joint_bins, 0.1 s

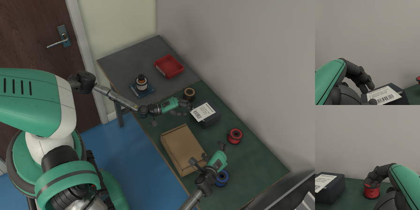R joints 42 55 -42 87 106 -21 -5, 632 -217 137, 29 69 -66, 92 -1 40, 69, tips 15 5 124, 24 89 125, 6 89 125, -10 40 66, -22 39 60. L joints 55 33 -75 90 -44 -42 120, 650 27 112, 73 -37 -58, -64 -7 -76, 16, tips 15 -33 123, 24 -63 125, 6 -64 124, -10 -41 65, -21 -39 59. Torso joints 258. Base. Camera 154 -591 1235, 28 52 -81, 89 -46 1

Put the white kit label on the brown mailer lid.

128 128 128 128 128 128 128 182 128 128 128 128 128 128 128 128 128 128 128 128 128 128 128 125 122 128 117 110 129 141 0 128 126 127 128 129 128 128 128 127 128 128 128 128 128 128 128 128 128 128
